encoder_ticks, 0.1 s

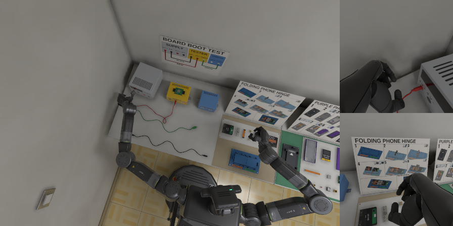R joints 140 52 -113 121 -107 66 -66, 524 -164 218, 25 43 -87, 87 -50 0, 9, tips 18 30 106, 18 64 108, 6 43 74, -10 40 66, -21 39 60. L joints 80 76 -62 68 -129 61 -90, 565 702 100, 50 -6 -87, -12 -99 0, 10, tips 18 -29 106, 17 -65 108, 7 -43 74, -10 -40 66, -22 -39 59. Torso joints 183. Base. Camera 191 282 1416, 25 7 -97, 28 -96 0
3643,2638,760,3424,833,2803,1297,9,18,30,106,18,64,108,6,43,74,-10,40,66,-21,39,60,2957,2916,1342,2818,576,2747,1020,10,18,-29,106,17,-65,108,7,-43,74,-10,-40,66,-22,-39,59,183,0,0,2048

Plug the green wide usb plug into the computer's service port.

3644,2638,760,3425,833,2804,1297,9,17,30,106,18,64,108,6,43,73,-10,41,66,-21,39,60,2951,2924,1341,2836,582,2745,1021,13,18,-26,106,17,-68,108,7,-43,74,-10,-41,66,-21,-39,59,183,0,0,2048
